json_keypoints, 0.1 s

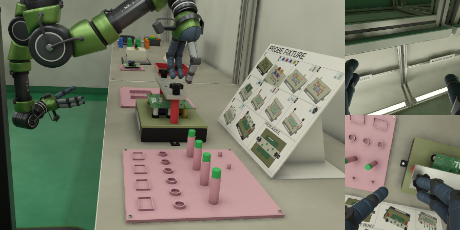R 480 -278 182, 0 1 -100, -32 95 1, 42, tips 0 -30 145, 12 29 146, -12 29 146. L 148 365 -28, 91 27 31, -32 94 14, 126, tips 0 75 145, 12 -74 147, -12 -74 147. Base. Camera 312 -1118 325, 17 95 -28, 99 -16 6
{"right": {"points": [480.0, -278.6, 301.5, 490.1, -307.2, 181.3, 469.9, -248.1, 181.7], "thumb": [0.0, -30.5, 145.0], "index": [11.5, 29.3, 146.3], "middle": [-11.5, 28.8, 146.2]}, "left": {"points": [38.8, 332.2, -64.9, 124.6, 433.3, -18.4, 172.1, 296.5, -38.1], "thumb": [0.0, 75.1, 145.5], "index": [11.5, -74.0, 146.6], "middle": [-11.5, -74.0, 146.6]}, "base": [0.0, 0.0, 0.000]}

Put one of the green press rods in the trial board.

{"right": {"points": [484.6, -308.7, 288.6, 499.8, -335.0, 168.3, 468.7, -280.5, 168.9], "index": [11.5, 29.8, 146.2], "middle": [-11.5, 29.0, 146.1]}, "left": {"points": [38.6, 332.1, -64.9, 124.3, 433.2, -18.4, 171.8, 296.5, -38.0], "thumb": [0.0, 75.2, 145.4], "index": [11.5, -74.1, 146.5], "middle": [-11.5, -74.1, 146.5]}, "base": [-0.2, 0.1, 0.000]}
